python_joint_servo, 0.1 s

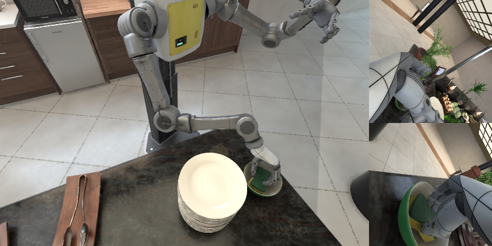R joints 29 12 -28 86 -10 -69 19, 736 -183 60, 22 -33 -92, 96 23 15, 37, tips 14 20 135, 25 75 136, 7 73 136, -11 65 131. L joints 45 42 -2 108 -94 64 -100, 582 91 530, -10 -99 -13, -98 8 18, 104, tips 9 10 133, 25 -112 135, 7 -113 135, -11 -113 131. Torso joints 856. Camera 726 -634 756, -45 47 -76, 71 70 2
right.servo_j([0.506, 0.215, -0.483, 1.507, -0.181, -1.201, 0.330])
right.gripper.move(0.037)
right.move_thumb(0.014, 0.020, 0.135)
right.move_index(0.025, 0.075, 0.136)
right.move_middle(0.007, 0.073, 0.136)
right.move_ring(-0.011, 0.065, 0.131)
left.servo_j([0.779, 0.741, -0.043, 1.886, -1.646, 1.122, -1.738])
left.gripper.move(0.104)
left.move_thumb(0.009, 0.010, 0.133)
left.move_index(0.025, -0.112, 0.135)
left.move_middle(0.007, -0.113, 0.135)
left.move_ring(-0.011, -0.113, 0.131)
torso.move(0.856)

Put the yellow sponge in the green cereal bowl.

right.servo_j([0.507, 0.216, -0.483, 1.506, -0.180, -1.200, 0.330])
right.gripper.move(0.039)
right.move_thumb(0.014, 0.019, 0.135)
right.move_index(0.025, 0.081, 0.136)
right.move_middle(0.007, 0.081, 0.136)
right.move_ring(-0.011, 0.078, 0.132)
